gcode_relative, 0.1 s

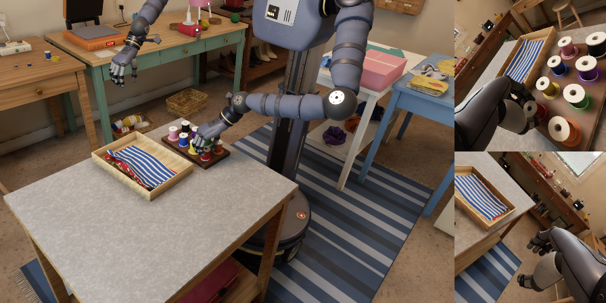R 479 -440 952, 8 3 -100, 95 28 9, 52, tips 15 13 124, 21 80 125, 3 80 126, -13 80 122, -27 83 109. L 442 -8 839, 4 -3 -100, -83 55 -5, 26, tips 16 -26 125, 21 -68 125, 4 -68 126, -13 -62 122, -28 -65 109. Base. Camera 1101 669 1525, -61 -53 -59, -69 72 7

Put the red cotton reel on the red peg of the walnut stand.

T1 G91 G1 X0.0 Y0.0 Z0.0 A0.0 B0.0 C0.0 S62.6
T1 M100 (thumb) -0.1 -8.1 0.0
T1 M100 (index) 0.1 8.3 0.0
T1 M100 (middle) 1.0 8.0 0.0
T1 M100 (ring) 0.0 8.4 0.1
T1 M100 (little) 0.1 7.9 0.0
T2 G91 G1 X0.0 Y0.0 Z0.0 A0.0 B0.0 C0.0 S11.3
T2 M100 (thumb) -0.5 5.1 1.3
T2 M100 (index) 0.3 -1.5 0.0
